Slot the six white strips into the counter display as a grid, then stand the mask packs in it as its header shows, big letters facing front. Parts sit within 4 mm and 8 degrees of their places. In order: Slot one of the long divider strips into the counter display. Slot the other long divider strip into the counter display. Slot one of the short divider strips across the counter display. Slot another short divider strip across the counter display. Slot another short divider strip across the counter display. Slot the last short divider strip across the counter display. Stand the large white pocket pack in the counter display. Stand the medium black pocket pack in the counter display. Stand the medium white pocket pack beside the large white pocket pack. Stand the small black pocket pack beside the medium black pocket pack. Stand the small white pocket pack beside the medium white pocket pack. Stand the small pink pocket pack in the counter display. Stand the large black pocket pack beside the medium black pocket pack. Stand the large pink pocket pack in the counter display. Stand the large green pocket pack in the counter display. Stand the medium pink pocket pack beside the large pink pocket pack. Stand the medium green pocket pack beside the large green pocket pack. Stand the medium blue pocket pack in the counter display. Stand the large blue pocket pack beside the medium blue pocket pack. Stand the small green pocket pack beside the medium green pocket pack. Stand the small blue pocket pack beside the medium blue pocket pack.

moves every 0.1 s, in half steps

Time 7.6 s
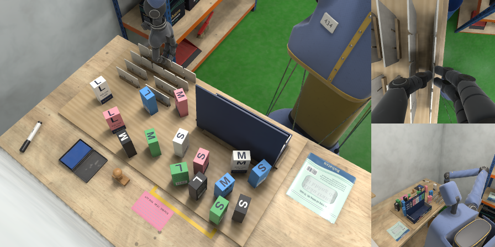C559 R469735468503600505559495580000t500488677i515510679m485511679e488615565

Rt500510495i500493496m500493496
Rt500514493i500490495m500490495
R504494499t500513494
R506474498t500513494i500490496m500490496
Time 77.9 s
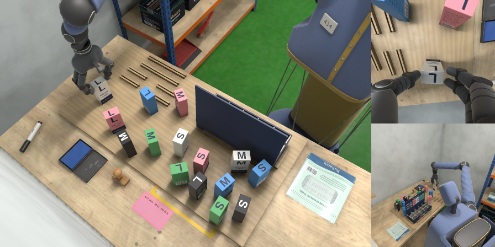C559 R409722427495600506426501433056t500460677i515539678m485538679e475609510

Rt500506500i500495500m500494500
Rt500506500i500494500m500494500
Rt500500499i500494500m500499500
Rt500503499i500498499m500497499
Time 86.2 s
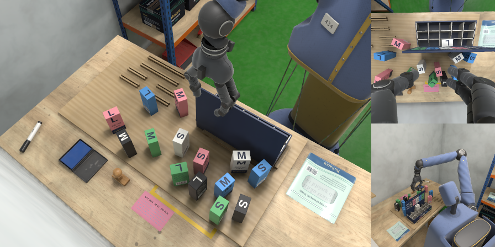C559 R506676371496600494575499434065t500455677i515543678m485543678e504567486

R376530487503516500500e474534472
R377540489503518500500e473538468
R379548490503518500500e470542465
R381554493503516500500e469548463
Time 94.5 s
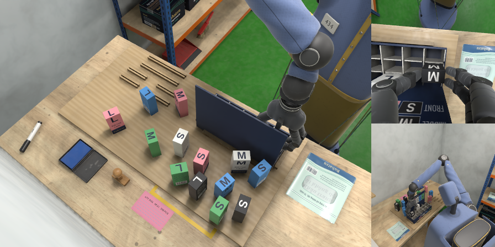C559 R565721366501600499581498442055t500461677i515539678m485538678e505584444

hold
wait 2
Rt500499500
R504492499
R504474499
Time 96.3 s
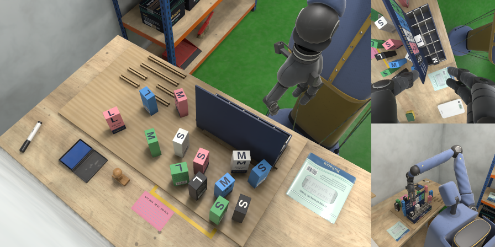C559 R561670365502600498584499555066t500455677i515543678m485543678e524553471

R470446490500436500500e532472521
R465454487498436501500e531476514
R459462483498434501500e532478506
R454474477500434500500e531482494
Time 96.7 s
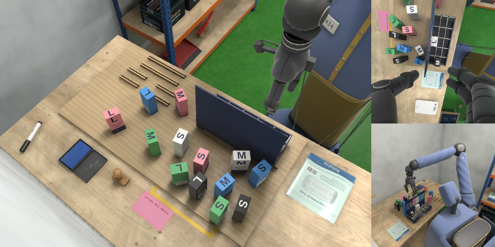C559 R553660363504600499547499588066t500455677i515543678m485543678e531548474

R452488474500434500500e527488482
R454508470498434501500e519494473
R461526469498434501500e516500465
R469538473498434501500e497514460
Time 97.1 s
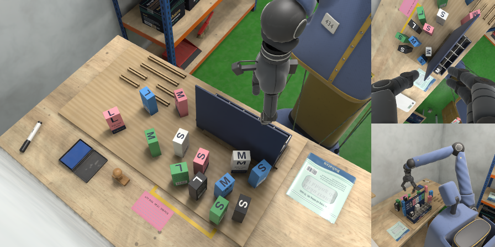C559 R542661356505600501497499600066t500455677i515543678m485543678e537546469

R476546476498436501500e480526458
R481554479500436500500
R487558483500434500500
R493562485500434500500
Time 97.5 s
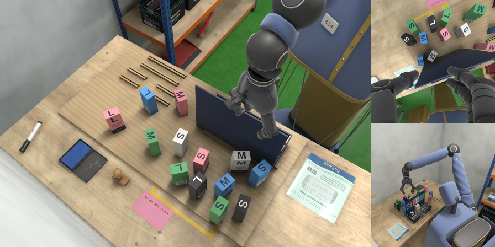C559 R537674351504600504449499586066t500455677i515543678m485543678e535550459

R499564488500434500500e481528462
R498568491500434500500e476532463
R496574495500436500500e488526461
R500580497500436500500e475534461
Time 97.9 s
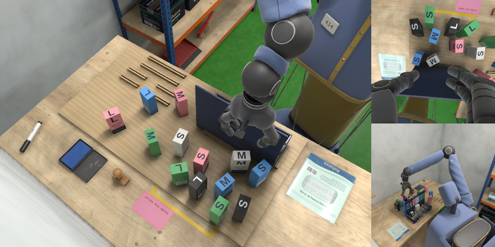C559 R535689350503600506414499550066t500455677i515543678m485543678e533555451

R504584499500436500500e474536460
R503580500500444500500e479536460
R504570499500456500500e467544467
R506554501500470500500e470538475
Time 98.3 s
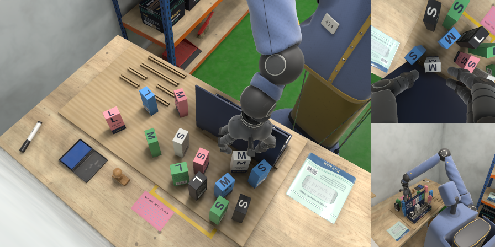C559 R536707349501600507400500509066t500455677i515543678m485543678e528563442

R503534500498482501500e487522483
R503514500498492501500
hold
hold
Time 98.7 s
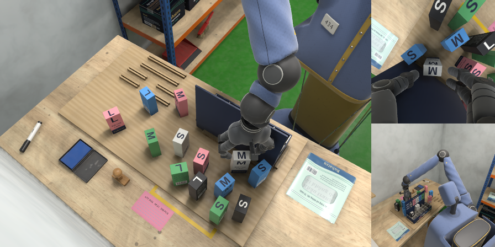C559 R536712350500600507400500501066t500455677i515543678m485543678e526565441

hold
R503522498
R503544498t500504500i500496500m500496500
R503546498502500499500t500505500i500495500m500495500
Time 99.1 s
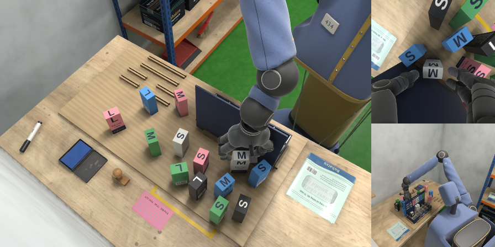C559 R536717349500600507400500501065t500456677i515543678m485543678e524568438

R503532498t500505500m500495500e475532484
R506516501t500505500i500495500m500495500e478524492
R504502502t500505500i500495500m500495500e489512496
Rt500505500i500495500m500495500
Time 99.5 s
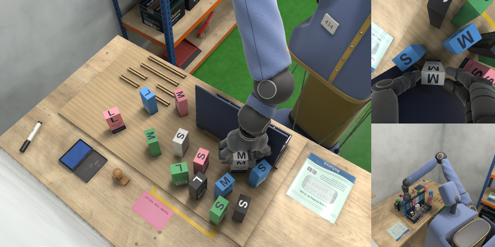C559 R536722349501600508400500501053t500462677i515537678m485537678e521572436

Rt500501500i500495500m500499500
Rt500502500i500499500m500498500
R502498499t500505499i500497499m500496499
R502494499500502500500t500509498i500495499m500494499
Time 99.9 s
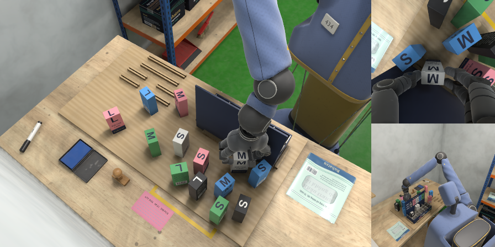C559 R536722349501600508400500501051t500463677i515536678m485536678e521572436

R503474500500510500500
R503448500500522500500t500509498i500494499m500493499
R503416500501538502500
R504392499501552502500
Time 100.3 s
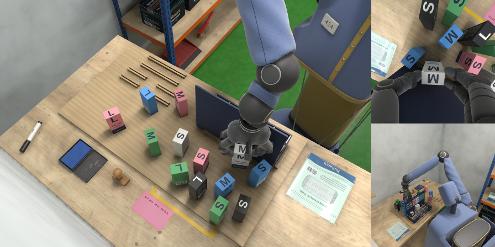C559 R536708349502600507403500524049t500464676i515535678m485535678e521569442

R504388499500562500500
R503394500500566500500
R503402500502566499500e503480533
R504408499502566499500
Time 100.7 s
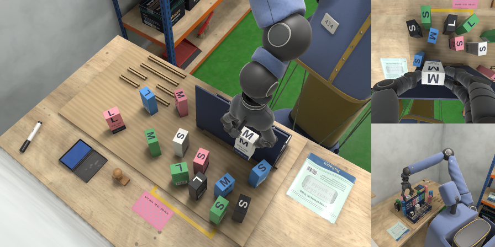C559 R536685349505600505427500568049t500464676i515535678m485535678e521563452

R504412499500564500500
R502416503501564502500
R501418504503566500500
R501422507502566499500
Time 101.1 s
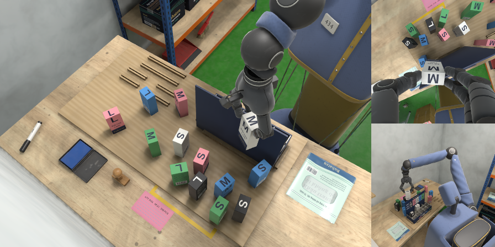C559 R536667350507600502469500595049t500464676i515535678m485535678e521560459

R497426515500566500500
R496426521500564500500e500488536
R496430528500564500500
R495436536501566502500e508480547
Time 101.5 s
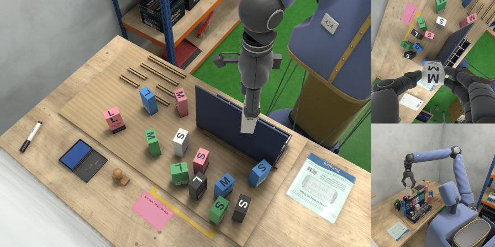C559 R534651355507600498519501598049t500464676i515535678m485535678e520557469

R497446548502566499500e511474557
R502458559502564499500e496486564
R509478567500564500500e480502566
R515496569500566500500e488498570
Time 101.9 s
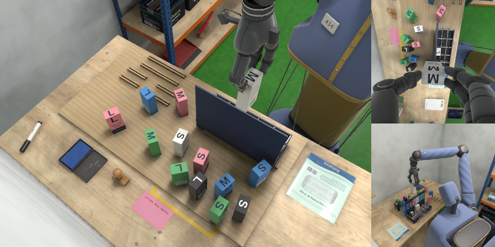C559 R534645369505600495565501576049t500464676i515535678m485535678e519554484

R523516566502566499500e485504562
R531534557502566499500e468520547
R533550546502566499500
R530562535502566499500
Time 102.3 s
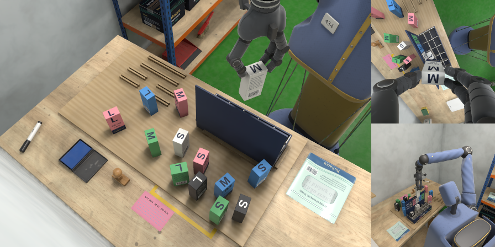C559 R539653381502600493594501534049t500464676i515535678m485535678e513557496

R524574524502566499500e457540500
R519580515502566499500e460540488
R513588507502566499500e457542477
R507594502500566500500e457546467
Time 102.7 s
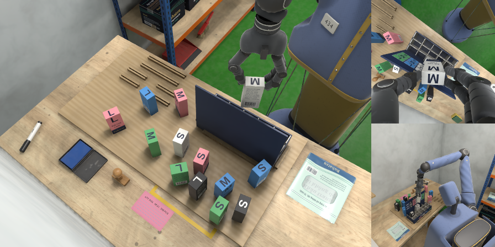C559 R542673384498600493599501484049t500464676i515535678m485535678e504566492

R504604499500564500500e457552460
R504610499500562500500e459554456
R503600500500550500500e463552458
R503584500500536500500e467546467
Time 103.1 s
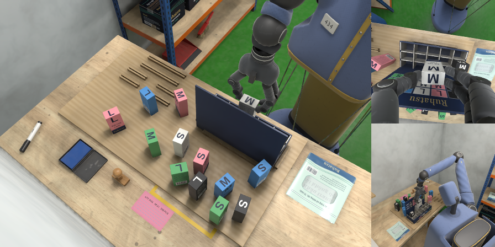C559 R542696384496600495583501445049t500464676i515535678m485535678e497577482

R504560502500520500500e476534478
R506534501e484522489
R506514501
hold
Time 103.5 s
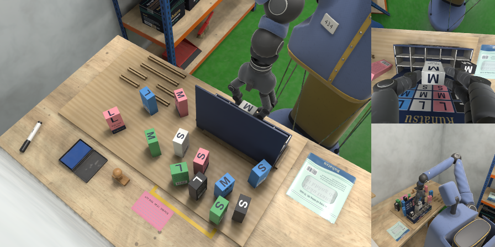C559 R542703385496600495580501440049t500464676i515535678m485535678e494581478

hold
hold
R498504501497498500500
R497510502
R497516502
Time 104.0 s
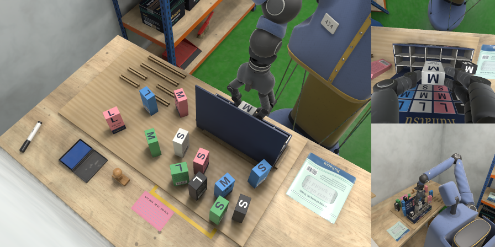C559 R542705385496600494581500441049t500464676i515535678m485535678e492583479

R500520500
R504526499
R504534499
R504544499e483524488
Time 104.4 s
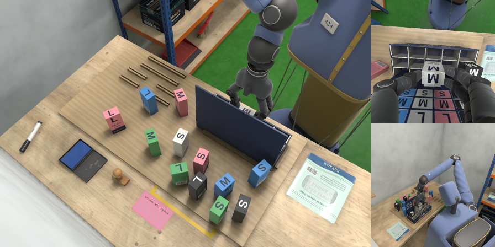C559 R541711385496600494581500441049t500464676i515535678m485535678e490587476

R504548499e485528481
R504540499498500501500e486526488
R503528500e488520494
R503510500
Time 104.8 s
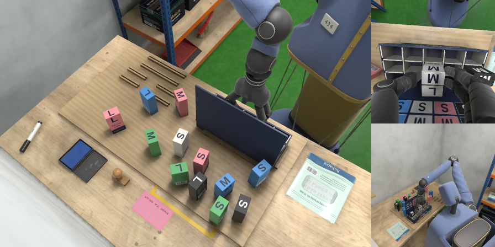C559 R541720385496600493581499441049t500464676i515535678m485535678e488591472

hold
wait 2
Rt500506499i500495499m500494499
Rt500502500i500498500m500498500
Rt500499500i500501500m500501500
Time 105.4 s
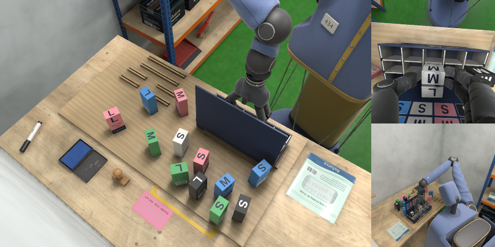C559 R541721385496600493581499441050t500463677i515535678m485536678e488591472

Rt500498500i500502500m500502500
Rt500497500i500504500m500504500
Rt500496500i500505500m500504500
Rm500504500
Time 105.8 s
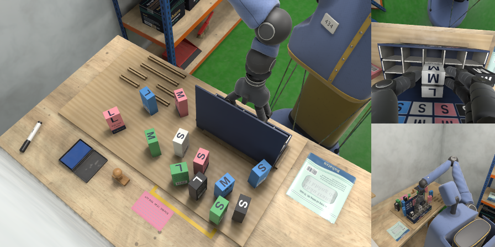C559 R541721385496600493581499441058t500459677i515540678m485539679e488591472

Ri500502500
hold
Rt500499500
R503496500
hold
R503492500500498500500
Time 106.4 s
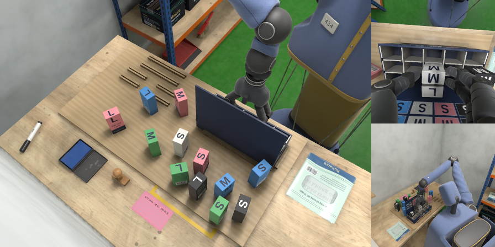C559 R541720385496600493581499441061t500458677i515541678m485541679e488591472

R504474499500494500500
R504450499500488500500t500497500i500503500m500502500
R504416499502478499500e519458541
R504388499502468499500t500498500e529444551
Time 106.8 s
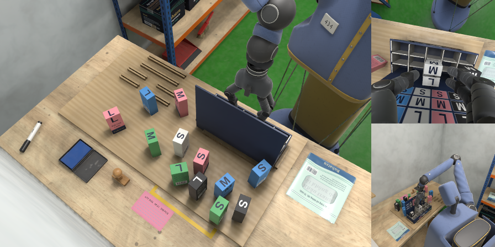C559 R541706385497600493588499452065t500455677i515543678m485542679e491585478

R505374496503460500500e534442550
R501374489503454500500e537444542
R496382465504448499500e542446515
R492394441504444499500e547450482
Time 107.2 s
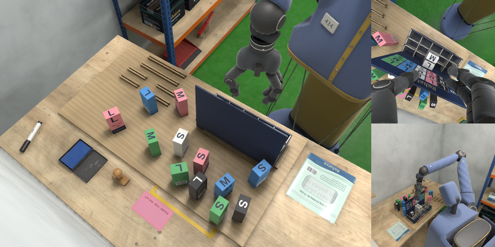C559 R541680380500600494599499488065t500455677i515543678m485543679e500572486

R489428407503442500500e546462442
R486462384504440502500e546476409
R485496375502440503500e542492391
R486522377501440502500e540504388
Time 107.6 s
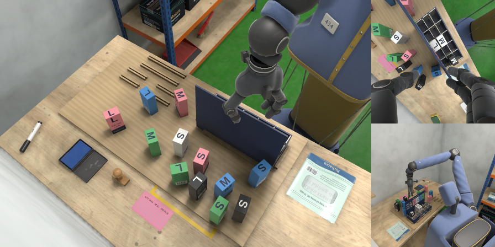C559 R537674355502600498594499533065t500455677i515543678m485543679e510566468

R487542381500440503500
R489554387501440504500
R491566391501444504500
R493576396498448504500
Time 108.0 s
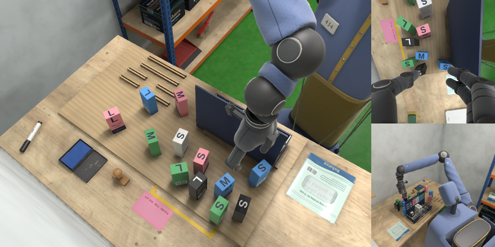C559 R535686330502600501570498571065t500455677i515543678m485543679e520570442

R495586405498450504500e530544401
R495590415498456504500e527550408
R498586436497466502500e515552425
R500580457497476502500
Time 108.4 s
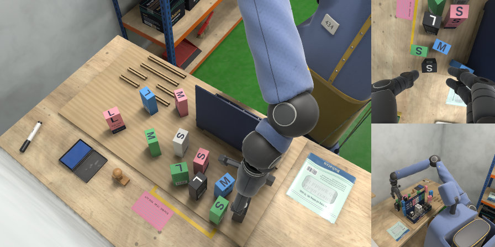C559 R533705314501600501546498589065t500455677i515543678m485543679e527579422

R500560477497484502500
R501538492498492501500
R502518499498498501500
hold
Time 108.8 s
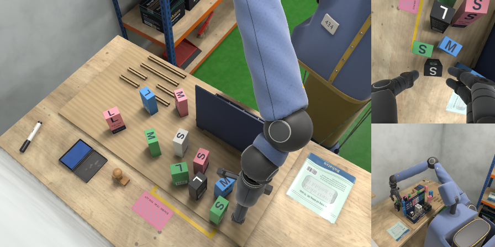C559 R533713312500600501541499591065t500455677i515543678m485543679e526584417

R503500500498500501500
hold
R503502500
R503520500
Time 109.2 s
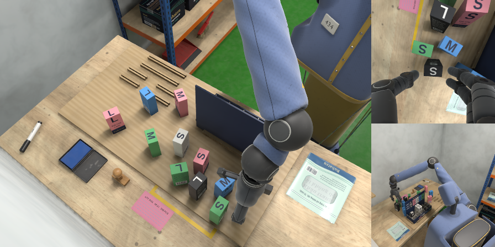C559 R533714312500600500541500591065t500455677i515543678m485543679e526584417

R503540500t500504500i500496500m500495500
R503542500t500505500i500495500m500494500
R503532500t500505500i500495500
R503514500t500505500i500495500m500494500
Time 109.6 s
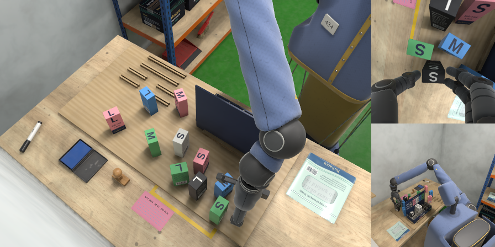C559 R533722312500600500541500591056t500460677i515539678m485538679e524589415

R506502501t500505500i500495500m500494500
Rt500505500i500495500m500494500
R503498500t500500499i500495500m500499500
Rt500503499i500499500m500497499
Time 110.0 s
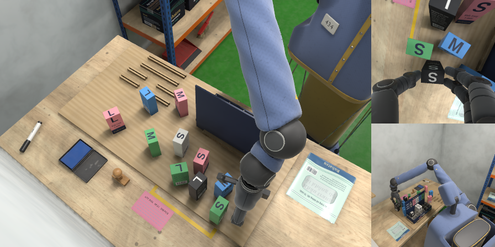C559 R534722312500600500541500591052t500461677i515535678m485535679e524590415

Rt500506498i500497499m500495498
R506494501t500510498i500496499m500493498
R516476501i500495498
R528456501500502500500i500495499
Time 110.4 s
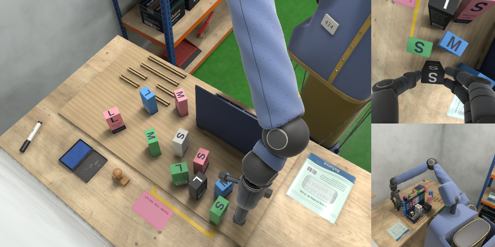C559 R535719312500600500541500591049t500463676i515535678m485534678e524589416

R556436504500514500500e523468507
R586422509500528500500
R597416518500540500500
R596416527502548499500
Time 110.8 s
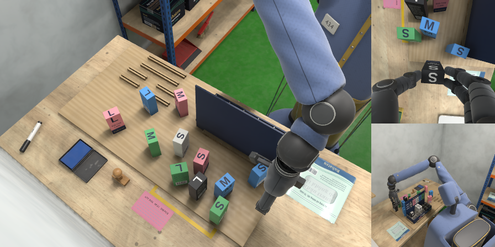C559 R553702315500600499561501579049t500463676i515535678m485534678e529580419

R592418537502556499500
R588420548502560499500e505470526
R582420563502564499500e498470537
R574422576502566499500e489474544
